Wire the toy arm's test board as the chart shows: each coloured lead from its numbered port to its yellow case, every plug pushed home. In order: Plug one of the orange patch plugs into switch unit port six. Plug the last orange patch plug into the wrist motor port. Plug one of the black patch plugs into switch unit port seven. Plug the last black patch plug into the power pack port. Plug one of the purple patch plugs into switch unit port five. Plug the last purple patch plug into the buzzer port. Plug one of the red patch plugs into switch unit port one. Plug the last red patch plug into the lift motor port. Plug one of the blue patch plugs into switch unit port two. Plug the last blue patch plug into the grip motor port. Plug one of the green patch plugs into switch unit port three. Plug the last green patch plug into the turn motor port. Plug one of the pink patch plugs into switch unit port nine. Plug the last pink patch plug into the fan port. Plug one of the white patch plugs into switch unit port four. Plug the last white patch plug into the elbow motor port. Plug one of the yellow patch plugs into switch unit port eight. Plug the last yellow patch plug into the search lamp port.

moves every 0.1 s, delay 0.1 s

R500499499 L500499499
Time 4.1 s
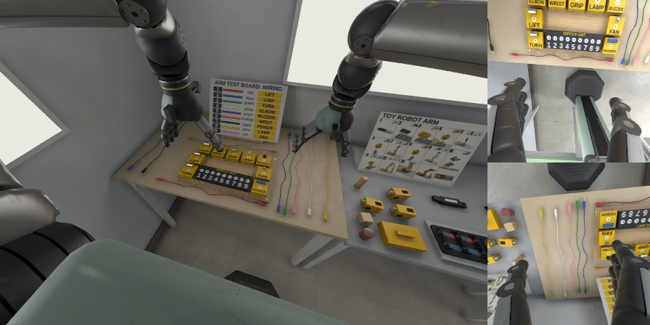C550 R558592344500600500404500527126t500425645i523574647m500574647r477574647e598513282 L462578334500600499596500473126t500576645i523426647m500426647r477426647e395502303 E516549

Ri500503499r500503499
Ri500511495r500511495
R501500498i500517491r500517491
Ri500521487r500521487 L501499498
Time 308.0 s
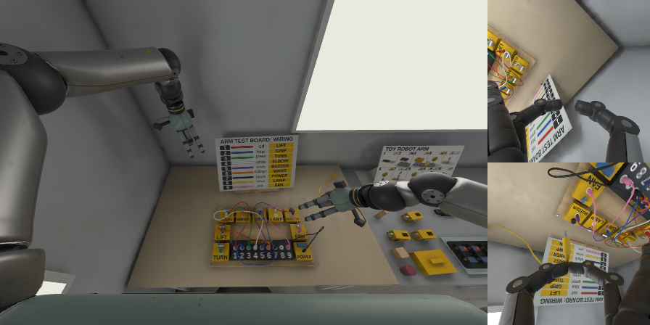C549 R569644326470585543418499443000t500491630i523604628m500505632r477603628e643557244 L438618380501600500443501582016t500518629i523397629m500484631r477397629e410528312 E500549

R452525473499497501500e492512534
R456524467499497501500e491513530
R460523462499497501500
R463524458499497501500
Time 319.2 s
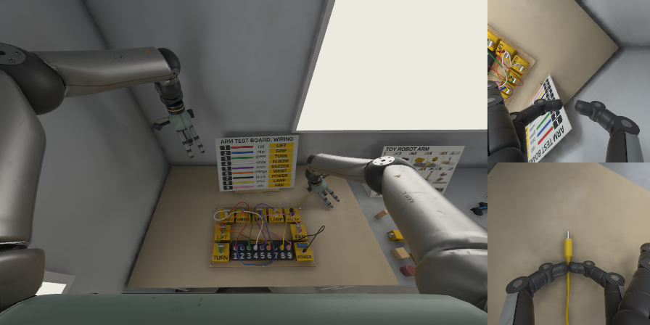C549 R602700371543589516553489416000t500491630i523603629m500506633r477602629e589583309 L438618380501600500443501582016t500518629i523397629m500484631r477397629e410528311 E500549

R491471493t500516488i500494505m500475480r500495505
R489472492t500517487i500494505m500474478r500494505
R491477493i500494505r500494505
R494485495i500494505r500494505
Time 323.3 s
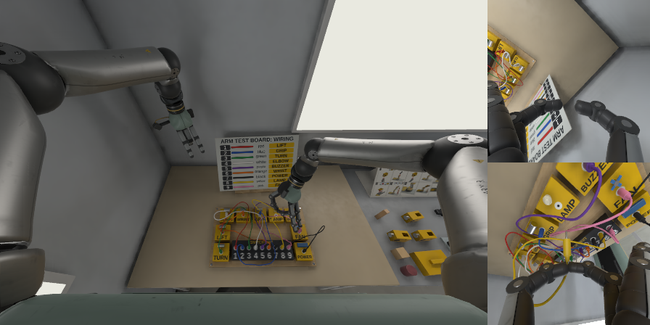C549 R532667324464586465569499427000t500491630i523599633m500505632r477599632e605565305 L438618380501600500443501582016t500518629i523397629m500484631r477397629e411528311 E500549

R500524507
R500508501i500505495
Rr500505495
hold
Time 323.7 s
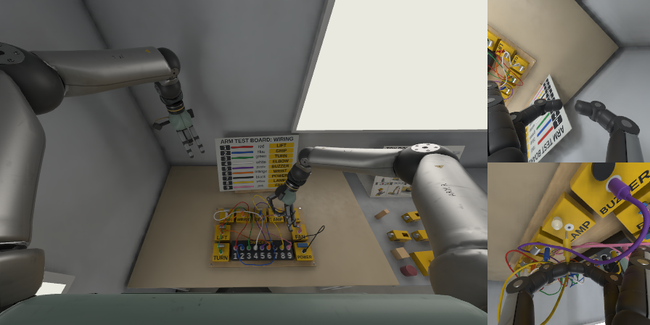C549 R531679329462585464569500427000t500491630i523599632m500505632r477599632e599572307 L438618380501600500443501582016t500518629i523397629m500484631r477397629e410528311 E500549

Ri500505495
Rr500505495
hold
Ri500505495r500505495
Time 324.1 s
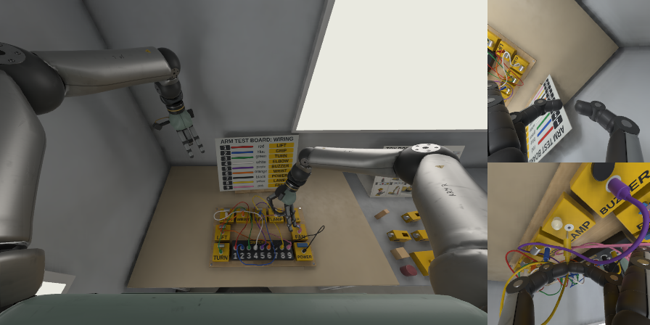C549 R531679329462585465568501427000t500491630i523600632m500505632r477600631e599572307 L438618380501600500443501582016t500518629i523397629m500484631r477397629e410528312 E500549

Rr500505495
Rr500505495
R501502499499500500500i500505495r500505495
R502505498498500501500
R500506496i500505495
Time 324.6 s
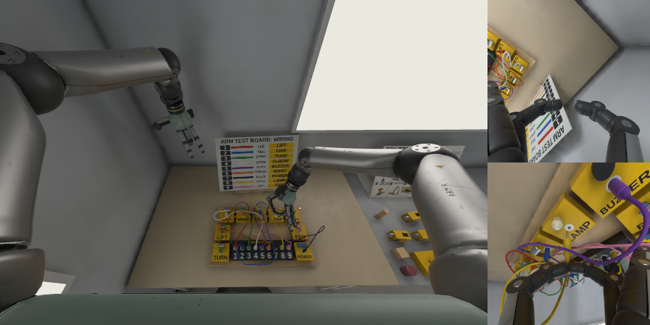C549 R532679329462585464568500427000t500491630i523600631m500505632r477602630e599572307 L438618380501600500443501582016t500518629i523397629m500484631r477397629e410528312 E500549

R497505495i500505495
R495506494i500505495
R496506495
R499503498
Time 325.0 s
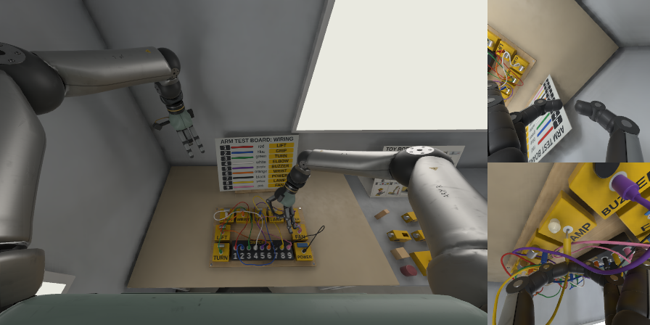C549 R531682327461584463569500427000t500491630i523602630m500505632r477603629e598574307 L438618380501600500443501582016t500518629i523397629m500484631r477397629e410528312 E500549

R503500501
R506498503
R508497504500502500500
R509498504499508501500
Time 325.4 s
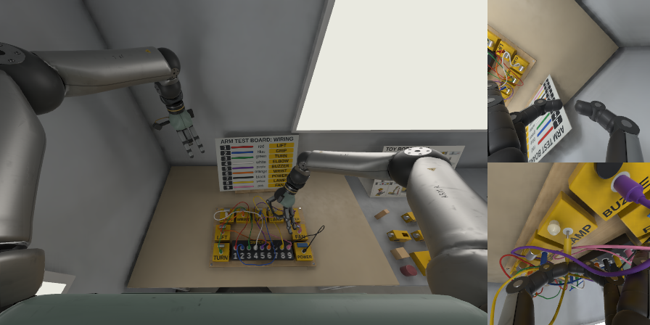C549 R531682328461584463569500427000t500491629i523602629m500505632r477603629e598574307 L438618380501600500443501582016t500518629i523397629m500484631r477397629e411528312 E500549

R509499504499512502500
R506500502499508501500
hold
R500501499
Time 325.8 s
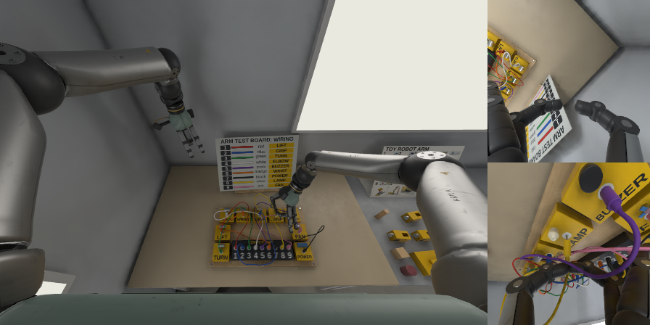C549 R534681330455583467559500420000t500491629i523602629m500505632r477603629e602575305 L438618380501600500443501582016t500518629i523397629m500484631r477397629e410528312 E500549

hold
hold
hold
R504501499499518504500
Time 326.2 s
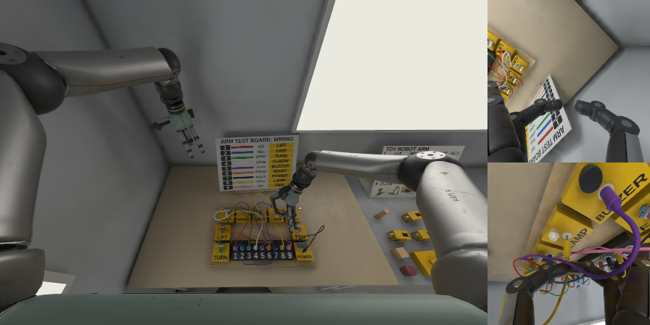C549 R534681330455583467559500419000t500491629i523602629m500505632r477603629e603575304 L438618380501600500443501582016t500518629i523397629m500484631r477397629e411528312 E500549

R507503501498532507500
R509505500498524505500
R506508499
R500509499
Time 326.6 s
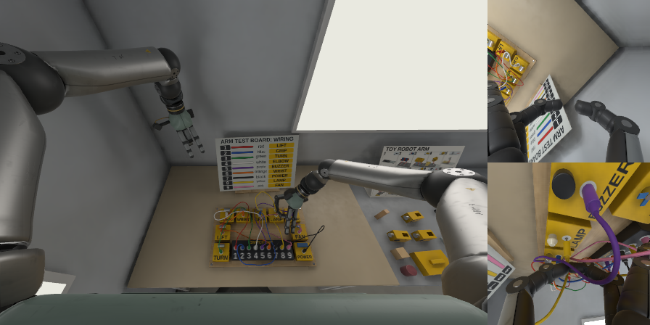C549 R536682331442579480533501406000t500491629i523603629m500505632r477603629e613579295 L437618380501600500443501582016t500518629i523397629m500484631r477397629e410528312 E500549

R499510497
R499510496
R499507496
hold
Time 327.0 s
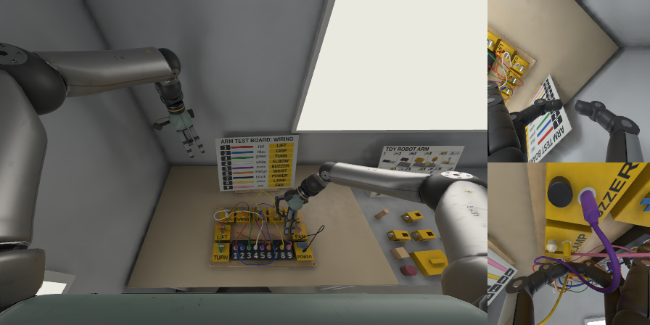C549 R536684331441579481532501405000t500491629i523603629m500505631r477603629e613580294 L438618380501600500443501582016t500518629i523397629m500484631r477397629e411528312 E500549

R499506495
hold
hold
hold
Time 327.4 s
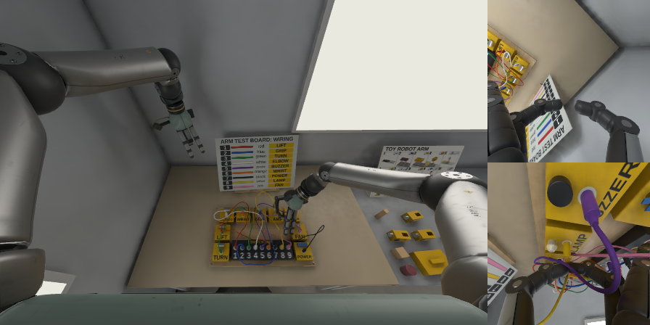C549 R535684331441579481532501405000t500491628i523603629m500505631r477603629e613580295 L438618380501600500443501582016t500518629i523397629m500484631r477397629e411528312 E500549

R500503498t500497501i500501499m500505500r500501499
R500500499t500493501m500510499
R499499500t500489501m500514499
R499497499t500489501
R499496499t500495500m500504500
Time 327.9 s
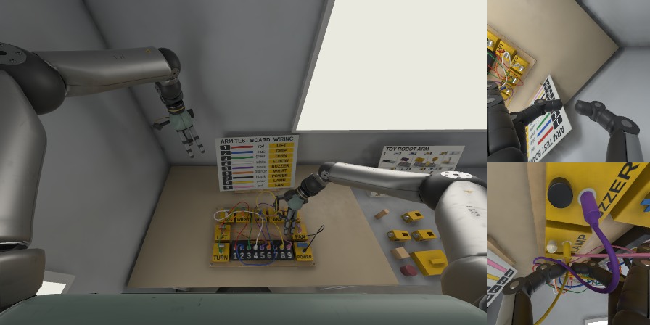C549 R536684331442579481532501405009t500486629i523602630m500513630r477602630e613580294 L438618380501600500443501582016t500518629i523397629m500484631r477397629e411528312 E500549

R501493501501500498500t500499500m500499501
R505482512504500490500t500502500
R509470525507501480500
R508459536509501472500t500501500e478461530
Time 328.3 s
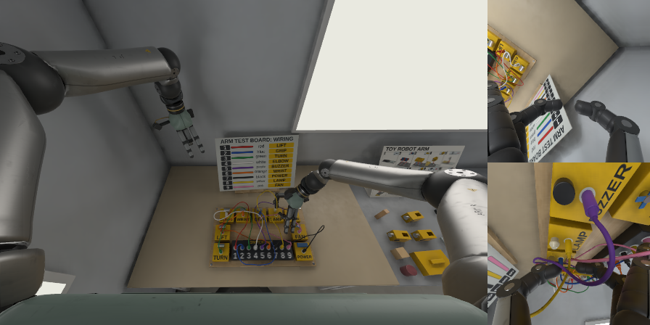C549 R537681334447583483532501405018t500481629i523602630m500517631r477602630e613577295 L438618380501600500443501582016t500518629i523397629m500484631r477397629e410528312 E500549

R507453540508502469500
R512449533504507478500
R521447524500514488500
R539456516498519493500
